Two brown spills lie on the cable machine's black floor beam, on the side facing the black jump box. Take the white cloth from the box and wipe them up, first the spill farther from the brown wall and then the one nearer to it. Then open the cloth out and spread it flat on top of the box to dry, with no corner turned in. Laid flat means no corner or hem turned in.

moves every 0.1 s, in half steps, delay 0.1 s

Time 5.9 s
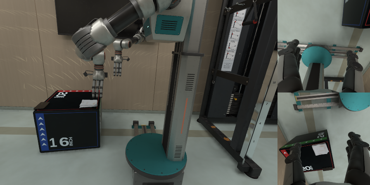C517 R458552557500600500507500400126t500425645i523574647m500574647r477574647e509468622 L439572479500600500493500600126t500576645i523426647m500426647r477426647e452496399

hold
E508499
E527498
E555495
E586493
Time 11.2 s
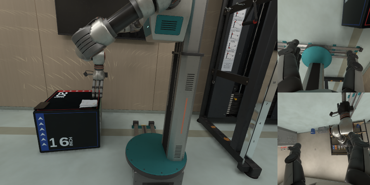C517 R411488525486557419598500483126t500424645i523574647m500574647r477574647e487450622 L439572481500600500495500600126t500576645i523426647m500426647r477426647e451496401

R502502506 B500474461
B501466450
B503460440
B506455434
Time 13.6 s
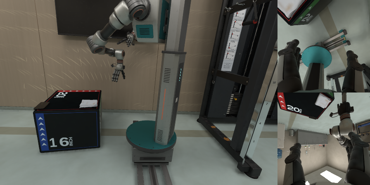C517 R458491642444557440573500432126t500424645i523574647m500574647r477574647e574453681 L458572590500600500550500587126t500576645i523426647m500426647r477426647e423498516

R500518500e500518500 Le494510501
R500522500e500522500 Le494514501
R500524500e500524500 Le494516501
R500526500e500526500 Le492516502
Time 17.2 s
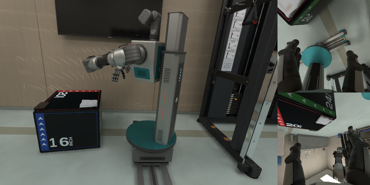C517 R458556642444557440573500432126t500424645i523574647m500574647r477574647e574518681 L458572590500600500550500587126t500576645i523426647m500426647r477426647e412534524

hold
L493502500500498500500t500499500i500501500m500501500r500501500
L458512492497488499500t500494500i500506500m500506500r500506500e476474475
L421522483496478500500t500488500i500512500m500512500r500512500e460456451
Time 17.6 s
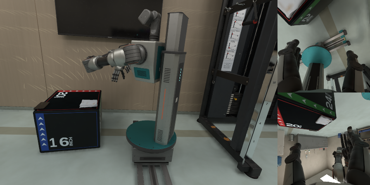C517 R458556642444557440573500432126t500424645i523574647m500574647r477574647e574518681 L454573590500600499546501589126t500574645i523428647m500428647r477428647e410531522

L403526480495472499500t500488500i500512500m500512500r500512500e464472442
L401526481496472498500t500490500i500511500m500511500r500511500e473492446
L402526483496472500500t500493500i500511500m500511500r500511500
L402526483494472501500t500494500i500511500m500511500r500511500
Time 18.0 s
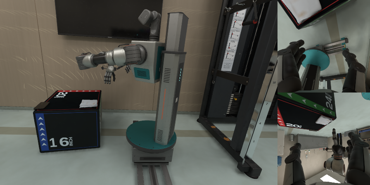C517 R458556642444557440573500432126t500424645i523574647m500574647r477574647e574519681 L432579585501600495526504596102t500562646i523442647m500442647r477442647e403528510

L404526482496472500500t500494500i500511500m500511500r500511500
L403526480497472502500t500493500i500510500m500510500r500510500
L401526481495472503500t500492499i500504500m500504500r500504500
L402526483495472503500t500492499i500504500m500504500r500504500
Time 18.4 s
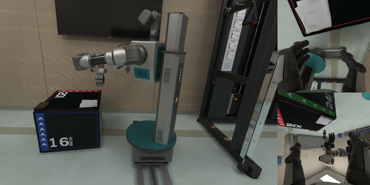C517 R458556642444557440573500432126t500424645i523574647m500574647r477574647e574519681 L410585581503600491505508600083t500555646i523454647m500454647r477454647e401529503

L404526482495472503500t500491500
L404526482495472503500t500496501i500505500m500505500r500505500
L404526482495474503500t500501500i500501500m500501500r500501500
L411526482495476503500t500497500
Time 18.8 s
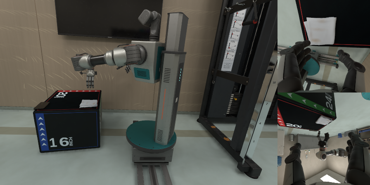C517 R458556642444557440573500432126t500424645i523574647m500574647r477574647e574519681 L388590576504599488483513598074t500549646i523457647m500457647r477457647e401529502

L446516490498484504500t500490499i500504500m500504500r500504500
Lt500498500i500499500m500499500r500499500
Lt500496500i500501500m500501500r500501500
Lt500502500i500498500m500498500r500498500
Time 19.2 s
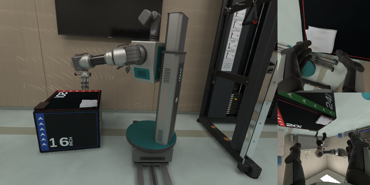C517 R458556642444557440573500432126t500424645i523574647m500574647r477574647e574519681 L381592575504599487476514596070t500545645i523457647m500457647r477457647e401529503

L501506502
L505530504
L509558508
L510572510
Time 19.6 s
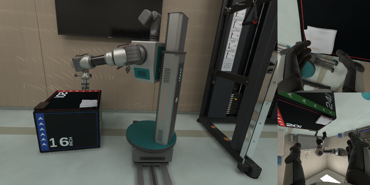C517 R458556642444557440573500432126t500424645i523574647m500574647r477574647e574519681 L382599576504599487476514596071t500546645i523457647m500457647r477457647e402532504

L509572508
L511570507
L512568509
L509562508
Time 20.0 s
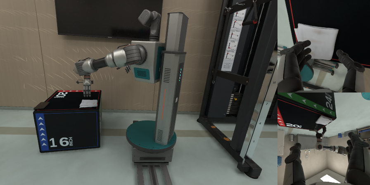C517 R458556642444557440573500432126t500424645i523574647m500574647r477574647e574519681 L385615578504599487476514596072t500546645i523456647m500456647r477456647e406540508

L507552505
L503538501
L500530500
L500526500
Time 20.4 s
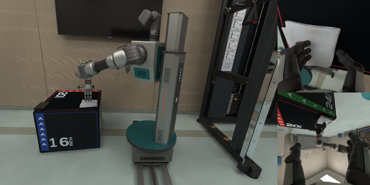C517 R458556642444557440573500432126t500424645i523574647m500574647r477574647e574519681 L386624579504599487476514596072t500546645i523456647m500456647r477456647e409544510

L500524500
L500516500
Lm500499500r500499500
hold
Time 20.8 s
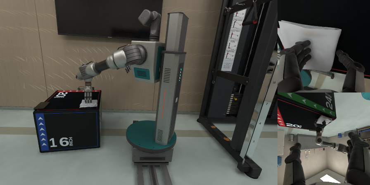C517 R458556642444557440573500432126t500424645i523574647m500574647r477574647e574519681 L386627579503599487476514596072t500546645i523456647m500456647r477456647e410545511

hold
Lt500495500i500505500m500505500r500505500
Lt500489500i500511500m500511500r500511500
Li500512500m500512500r500512500
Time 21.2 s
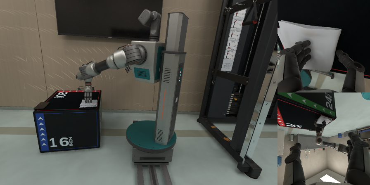C517 R458556642444557440573500432126t500424645i523574647m500574647r477574647e574519681 L386627579503599487476514596068t500543645i523458647m500458647r477458647e410545511

Lt500488500i500512500m500512500r500512500
Lt500488500i500512500m500512500r500512500
Lt500488500i500513500m500512500r500512500
Lt500487500i500513500m500513500r500513500
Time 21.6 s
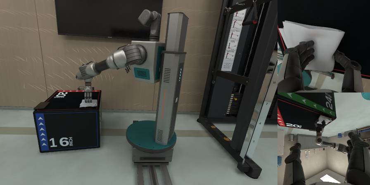C517 R458556642444557440573500432126t500424645i523574647m500574647r477574647e574519681 L386627578503599486476514596044t500531645i523469647m500469647r477468647e410545511

Lt500487499i500513499m500513499r500513499
Lt500492499i500514499m500514499r500514499
Lt500494499i500507499m500507499r500507499
Lt500495499i500507499m500507499r500507499
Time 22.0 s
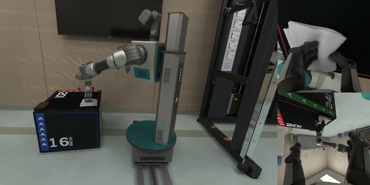C517 R458556642444557440573500432126t500424645i523574647m500574647r477574647e574519681 L386627578503599486476514596025t500521645i523479647m500478647r477478647e410545511

Lt500495500i500507499m500501499r500506499
hold
Lr500506499
Lt500494498i500504499m500505499r500504499
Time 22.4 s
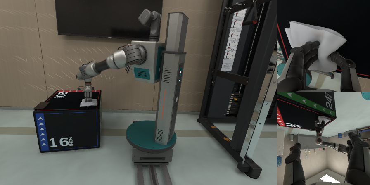C517 R458556642444557440573500432126t500424645i523574647m500574647r477574647e574519681 L386627579503599486476514596024t500519645i523480647m500478647r477480647e409545511

Lt500483493i500510497m500511498r500510497
L500508500500500500500t500475487i500515494m500516495r500515494
Lt500476488m500516495r500515495
L501506502t500481491m500514496
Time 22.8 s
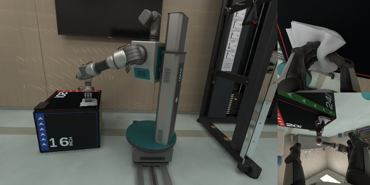C517 R458556642444557440573500432126t500424645i523574647m500574647r477574647e574519681 L386627578503599486476514596014t500512643i523484646m500481646r477484645e410545512

Lt500484492i500510497r500510497
Lm500512496
Lt500485493i500509497m500512497r500509497
Lt500486493i500509497
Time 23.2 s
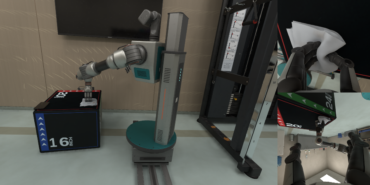C517 R458556642444557440573500432126t500424645i523574647m500574647r477574647e574519681 L386627578503599486476515596014t500512643i523484646m500481646r477484646e410545512

Lm500511497
Lt500487494r500508498
Li500508498
hold
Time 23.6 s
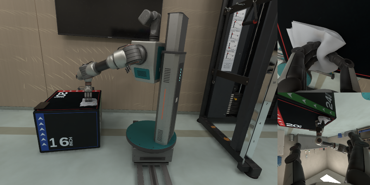C517 R458556642444557440573500432126t500424645i523574647m500574647r477574647e574519681 L386627578503599486476514596014t500512643i523484646m500480646r477484646e410545512

hold
Lt500488494
Lt500488495m500510498
Lt500489495r500507498
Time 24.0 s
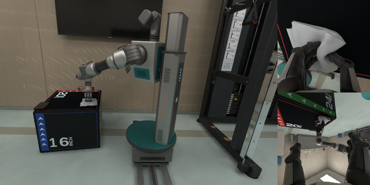C517 R458556642444557440573500432126t500424645i523574647m500574647r477574647e574519681 L386627578503599486476514596015t500513643i523484646m500480646r477484646e410545512

Li500507498
hold
Lt500489495
Lt500490496
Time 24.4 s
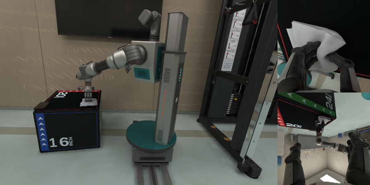C517 R458556642444557440573500432126t500424645i523574647m500574647r477574647e574519681 L386627578503599486476514596015t500513643i523484646m500480647r477484646e410545512

Lm500509498
Lr500506498
L500490500t500490496
L501464497i500506498
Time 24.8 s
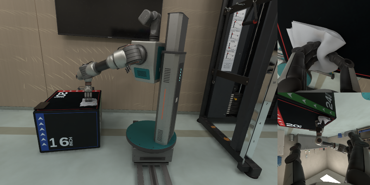C517 R458556642444557440573500432126t500424645i523574647m500574647r477574647e574519681 L386626578503599486476514596015t500513644i523485646m500480647r477484646e409544511

L502444487
L500434477t500491496
L503434461m500508498r500505499
L504434447t500492497
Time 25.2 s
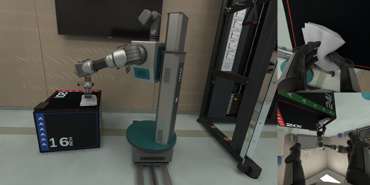C517 R458556642444557440573500432126t500424645i523574647m500574647r477574647e574519681 L386613573503599487476514596015t500514644i523485646m500481647r477485646e404539502

L505438432i500504499r500504499
L506440423t500492497
L506444415499504498500t500492497m500507498
L507450413501508497500t500493497
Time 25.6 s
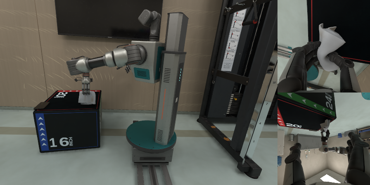C517 R458556642444557440573500432126t500424645i523574647m500574647r477574647e574519681 L388599557502599487477513597016t500514644i523485646m500481647r477485646e399533483

L506458411501510497500
L506466406501514497500t500494498r500503499
L508474403502518496500i500503499m500506498
L509478400502520496500
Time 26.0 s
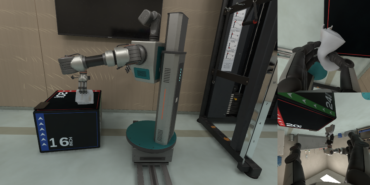C517 R458556642444557440573500432126t500424645i523574647m500574647r477574647e574519681 L389592536502599489488511599016t500515644i523485646m500481647r477485646e399528460

L508478398502522496500
L508480398503522498500
L509480400503522498500
L507480401503520498500t500494498
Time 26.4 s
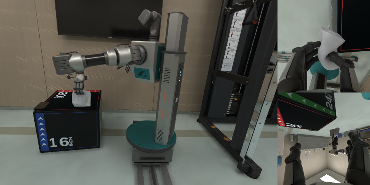C517 R458556642444557440573500432126t500424645i523574647m500574647r477574647e574519681 L392587514501600492505508600016t500515645i523485646m500481647r477485646e406523437

L507480401502520499500
L507480401502522499500
L507480401503522498500
L509480400503520498500t500494498m500505499
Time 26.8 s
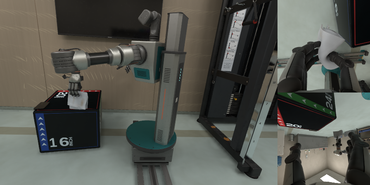C517 R458556642444557440573500432126t500424645i523574647m500574647r477574647e574519681 L393583492501600495521505598016t500515645i523485646m500481647r477485646e419517416

L507480401502520499500
L507478401502522499500
L507480401502522499500
L509480400502520499500t500495498
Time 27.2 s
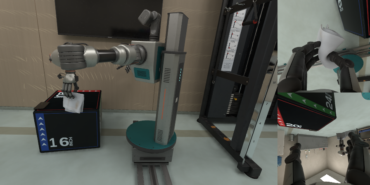C517 R458556642444557440573500432126t500424645i523574647m500574647r477574647e574519681 L395578469500600497536502593017t500515645i523485646m500481647r477485646e437510400

L508480403504520500500r500501499
L508480403504522500500i500502499
L507484424502516499500r500501500
L503492466500508500500
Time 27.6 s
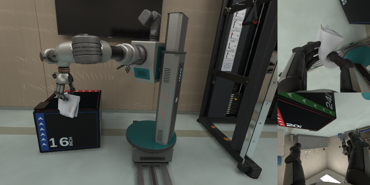C517 R458556642444557440573500432126t500424645i523574647m500574647r477574647e574519681 L397574449500600500549500587017t500516645i523485646m500481647r477485646e454503391

Lt500494498i500503500r500502500
Li500503499
L500500500
hold
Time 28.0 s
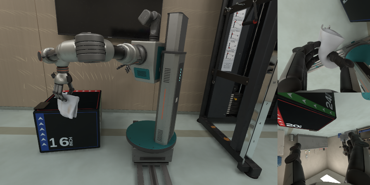C517 R458556642444557440573500432126t500424645i523574647m500574647r477574647e574519681 L397574449500600500550500586017t500516645i523485646m500481647r477485646e455502391

Lt500495498
L499502498
hold
hold
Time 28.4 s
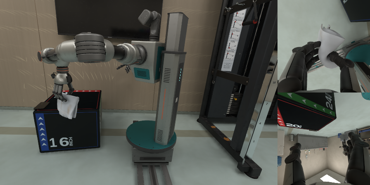C517 R458556642444557440573500432126t500424645i523574647m500574647r477574647e574519681 L397574448500600500550500587017t500516645i523485646m500481647r477485646e455502391

hold
hold
hold
hold
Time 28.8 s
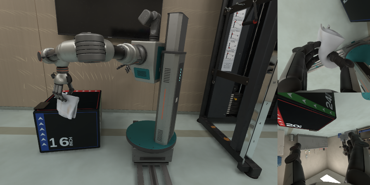C517 R458556642444557440573500432126t500424645i523574647m500574647r477574647e574519681 L397574448500600500550500587017t500516645i523485646m500481647r477485646e455502391

B500499496
B501497486
B504494475
B506492465
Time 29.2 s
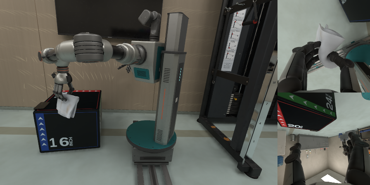C517 R463556646442557442570501429126t500424645i523574647m500574647r477574647e581519681 L394574455500600500554500584017t500516645i523485646m500481647r477485646e450502395

B508490456
B509488447
B511486440
B514485434
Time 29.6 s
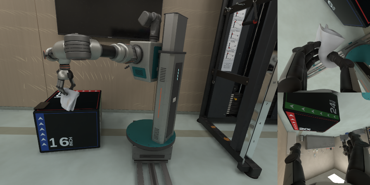C517 R483556663433557453558501419126t500424645i523574647m500574647r477574647e604519679 L384574486500600500566500575017t500516645i523485646m500481647r477485646e429502418

B516484429
B517485425
B518486424
B519486423
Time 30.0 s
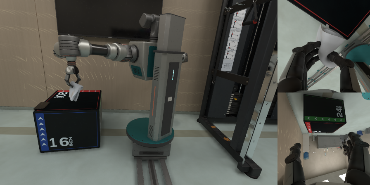C517 R513556682424557469538500407126t500424645i523574647m500574647r477574647e635519669 L377574532500600500582500558017t500516645i523485646m500481647r477485646e405502455

B520487424
B520490427
L500500500502500501500 B519492431
L499500497 B517493436
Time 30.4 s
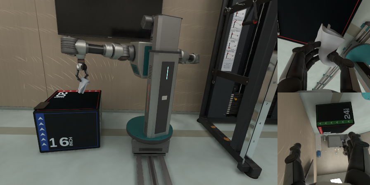C517 R545556694419557487516500401126t500424645i523574647m500574647r477574647e660519654 L377574579500600500593500537017t500516645i523485646m500481647r477485646e388502497

L501498498 B516494443
Li500502500 B514496450
B511498459
B508498469
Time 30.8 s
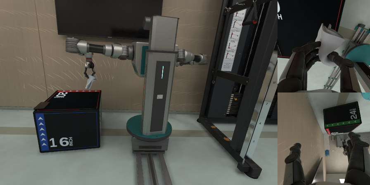C517 R566556697418557500500500400126t500424645i523574647m500574647r477574647e674519639 L383574610500600500597500522016t500516645i523485646m500481647r477486646e380502528

B506499479
Lm500504499r500501500 B503500490
Lt500496499 B501499496
B500500496
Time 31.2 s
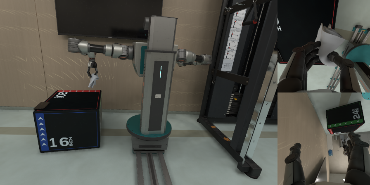C517 R572556697418557504496500400126t500424645i523574647m500574647r477574647e678519635 L385574618500600500598500518016t500516645i523485647m500481647r477485646e379502536

B500501492
B500500487
Lt500497499i500501500 B500499482
Lr500500499 B500500477
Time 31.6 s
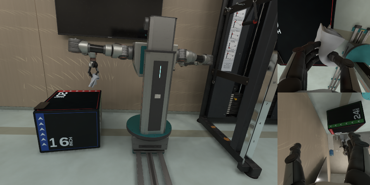C517 R577556696418557507492500400126t500424645i523574647m500574647r477574647e680519629 L387574623500600500599500515017t500516645i523485647m500481647r477486646e379502542

Lm500503499 B500501473
Lt500498499 B500500470
B500499466
Lt500497499r500501500 B501500461
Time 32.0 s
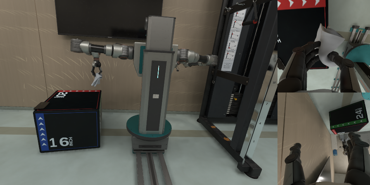C517 R590556691419557514483500401126t500424645i523574647m500574647r477574647e686519615 L394574637500600500600500505017t500517645i523485647m500481647r477485646e377502556

Lt500495498i500502499m500504499 B501501457
Lt500494498i500503499m500505499r500502500 B500500454
B500499451
Lt500494498 B500500447
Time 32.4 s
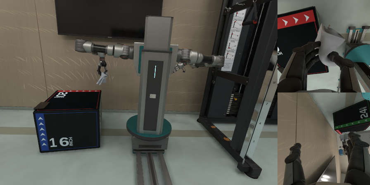C517 R608556682422557526469500405126t500424645i523574647m500574647r477574647e692519593 L406574656500600500600500491016t500516645i523485647m500482647r477486646e378502579

B500501443
Lt500496499i500502499m500504499 B500500440
Lm500503499 B501500437
Lt500497499i500501499r500500501 B501500435
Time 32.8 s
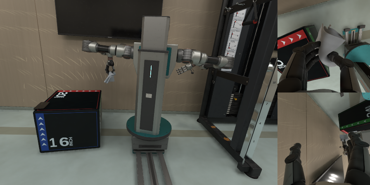C517 R628556666428557540452500412126t500424645i523574647m500574647r477574647e695519564 L426574679500600500596500473016t500516645i523485647m500482647r477486646e384502608

Lt500497499i500501500 B501500432
Lt500498499 B500501429
Li500501500m500503499r500500499 B500500427
Lr500500499 B501500425
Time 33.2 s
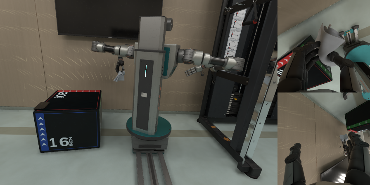C517 R649556644439557555434500425126t500424645i523574647m500574647r477574647e691519529 L454574700500600500588500452017t500516645i523485647m500482647r477485647e398502640

B501501423
B501500421
Lt500496499i500502499r500501500 B500500419
Lt500495499m500504499 B500501418
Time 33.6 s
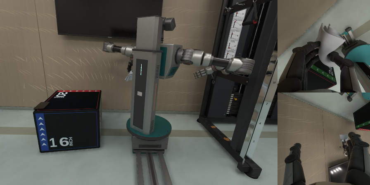C517 R665556613454557568417500444126t500424645i523574647m500574647r477574647e678519492 L490574716500600500573500432017t500516645i523485647m500482647r477485646e421502672

Lr500502500 B501500417
B501500417
Lt500497499r500501500 B500501416
Lm500503499 B500501416
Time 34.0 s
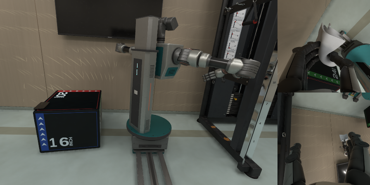C517 R674556578473557578406500467126t500424645i523574647m500574647r477574647e655519457 L531574722500600500553500415016t500515645i523485647m500482647r477486647e453502698

B501501416
Lt500498499 B501501416
Li500501500 B500501416
B500500416
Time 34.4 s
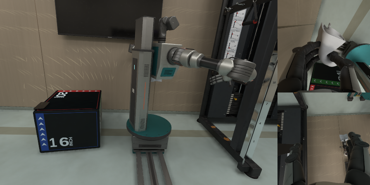C517 R673556542494557582400500493126t500424645i523574647m500574647r477574647e623519430 L573574718500600500529500404016t500516645i523485647m500482647r477486647e491502715

B500500417
B500501418
Lr500499500 B500501420
B500501421
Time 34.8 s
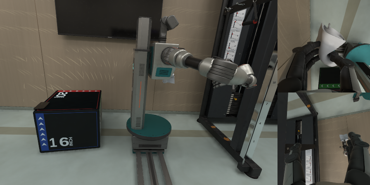C517 R663556507515557581402500518126t500424645i523574647m500574647r477574647e586519412 L611574704500600500504500400016t500516645i523484647m500482647r477486647e531502721

B500501423
B500501425
Lr500501500 B500500427
B500500429
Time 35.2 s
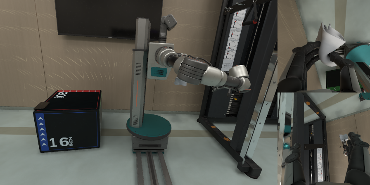C517 R646556479534557575409500541126t500424645i523574647m500574647r477574647e549519404 L642574682500600500480500402016t500516645i523484647m500482647r477484647e568502718

B500501431
B499501434
B500500437
B500500440
